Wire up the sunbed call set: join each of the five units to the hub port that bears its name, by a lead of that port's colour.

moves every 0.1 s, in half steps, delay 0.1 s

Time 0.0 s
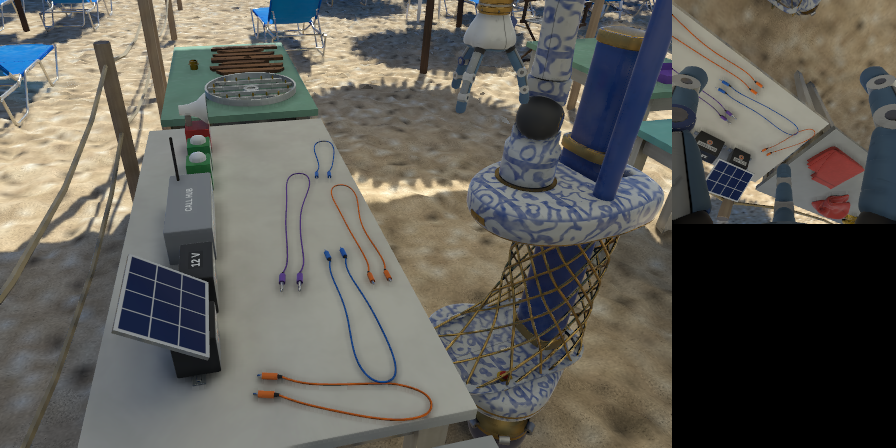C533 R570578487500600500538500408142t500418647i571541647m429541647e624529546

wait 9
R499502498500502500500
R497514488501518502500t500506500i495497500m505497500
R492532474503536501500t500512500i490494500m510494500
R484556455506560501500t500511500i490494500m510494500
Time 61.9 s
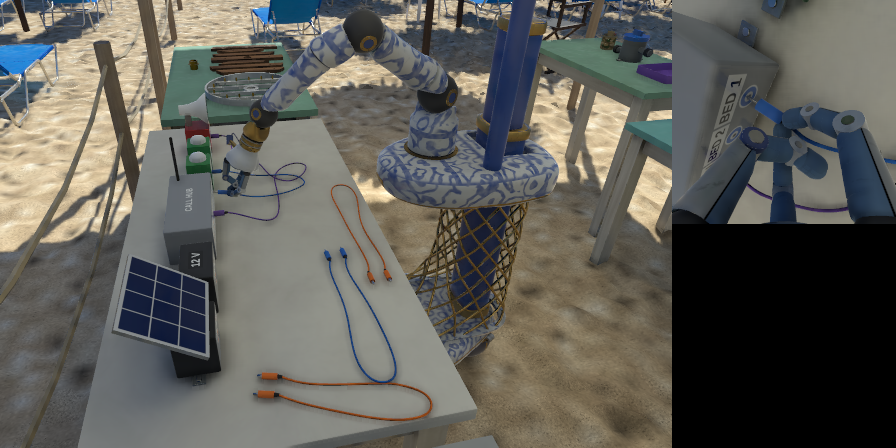C533 R426672556456589494589545513014t500528603i508503638m492503639e515564554

hold
hold
R494498499
R492498498
R489498498
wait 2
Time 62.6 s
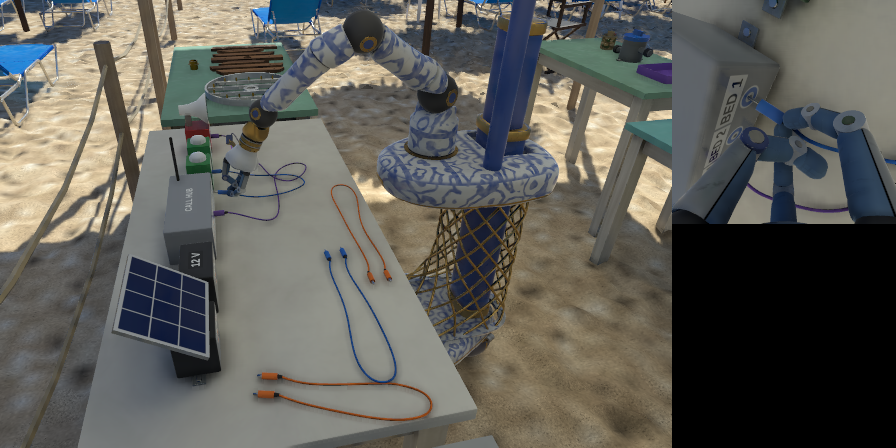C533 R426672556456590494589545513015t500528603i508504638m492504639e515564554

R492498498
hold
hold
hold
hold
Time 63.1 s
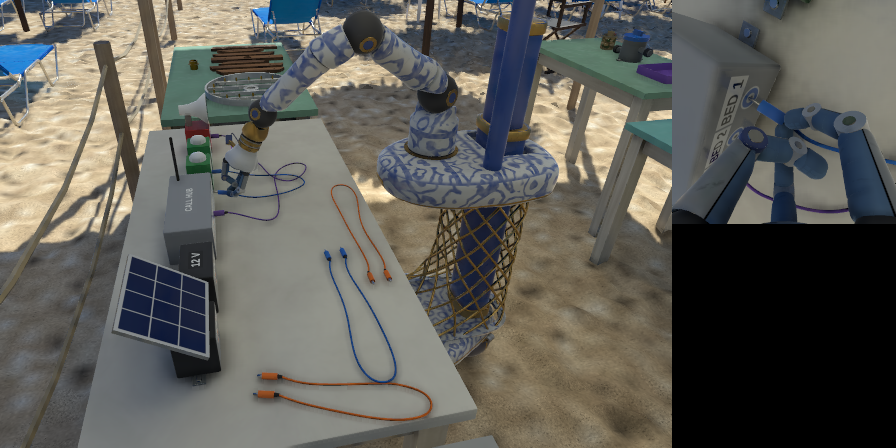C533 R425672556456590494589545513015t500528603i508505638m492505640e515564554

hold
hold
R500498500
R508498502
R519498504
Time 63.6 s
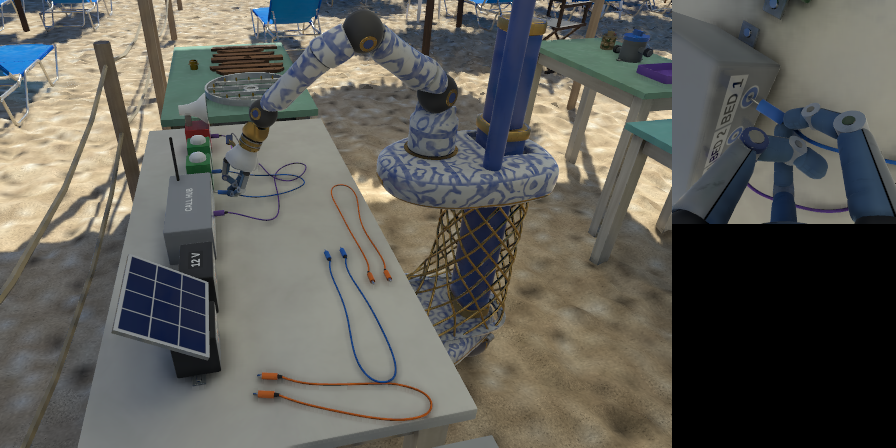C533 R426672556456589494589545513014t500528603i508503638m492503639e515564554

R526500507
R518500505
R507500503
hold
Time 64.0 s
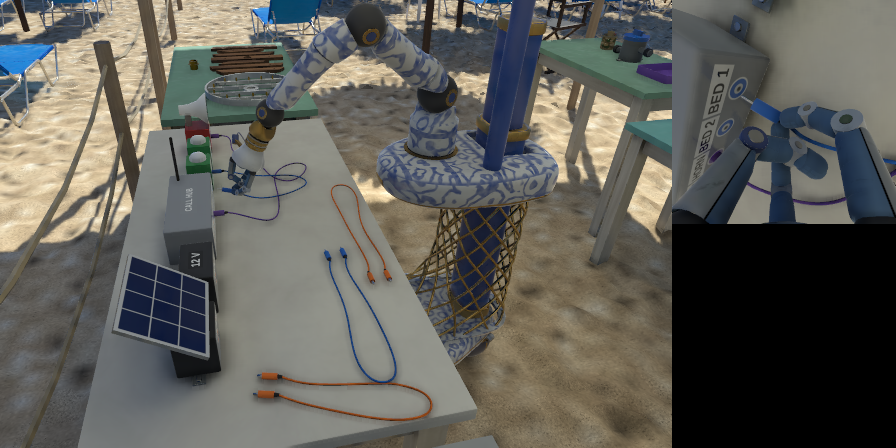C533 R430672557455589494588545513013t500528603i508500637m492500638e517561556

hold
R503502501501494490500
R504508499502490482500
R506510501503488479500
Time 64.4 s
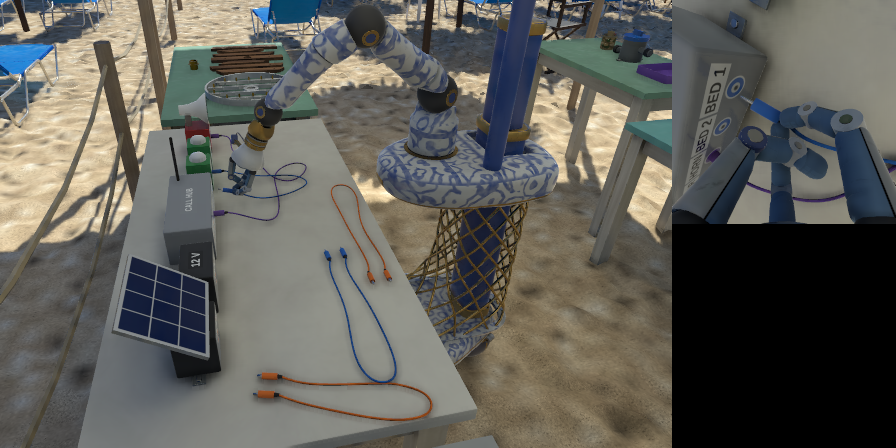C533 R430673557460591493590541515013t500528603i508500637m492500638e517561555

R507508503504490481500
R504504502502494489500
hold
hold
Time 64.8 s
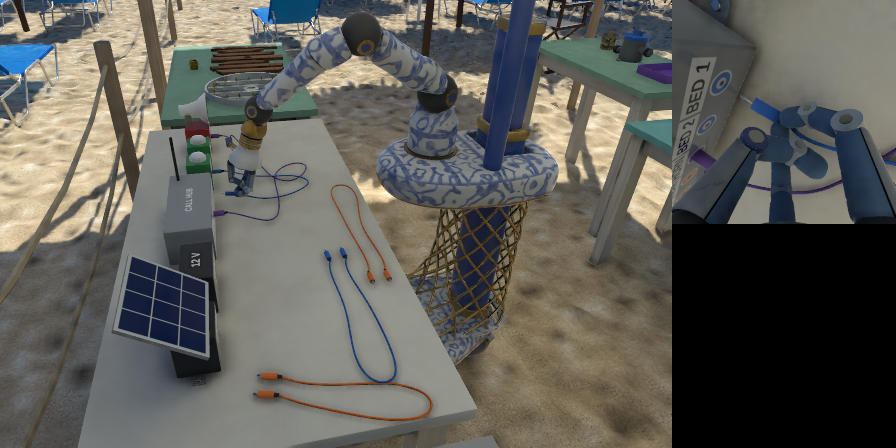C533 R431674557470595493593531521013t500528603i508500637m493500638e514565553

hold
R496498501501502502500
R490498499499504503500
R486498497499504503500
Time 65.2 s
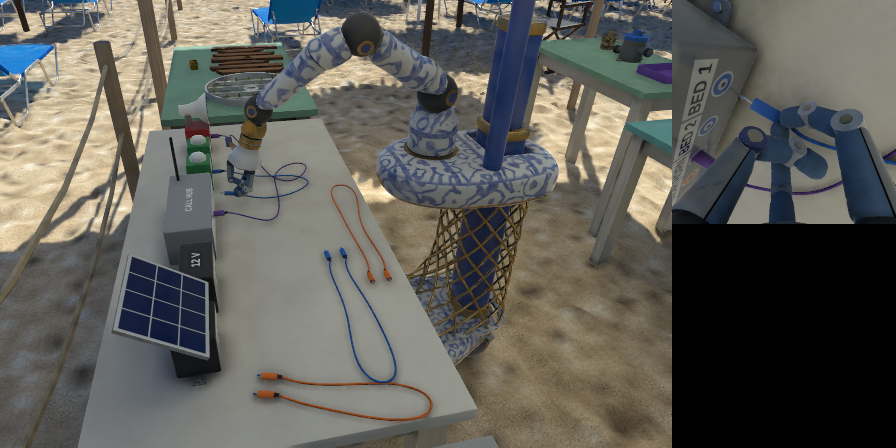C533 R431674557469595494593531520013t500528603i508500637m493500638e514565553

R484498498499502503500
R485500496
R485500496
R489500498
